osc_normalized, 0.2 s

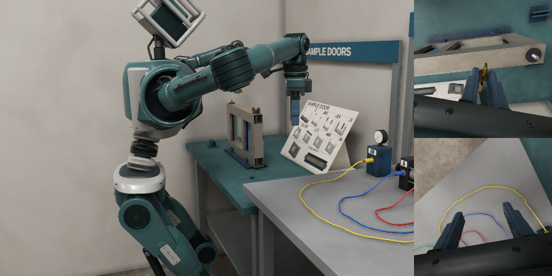R 400 -294 333, 0 0 -100, 29 96 0, 64. L 406 542 330, 0 -1 -100, 23 97 -1, 15. Base. Camera 12 -1381 546, 12 97 -22, 99 -13 -4

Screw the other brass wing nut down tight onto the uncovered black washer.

[0.000, 0.000, 0.000, 0.000, 0.000, 0.000, -0.16, 0.000, 0.000, 0.000, 0.000, 0.000, 0.000, 0.86, -0.006, 0.015, 0.106]
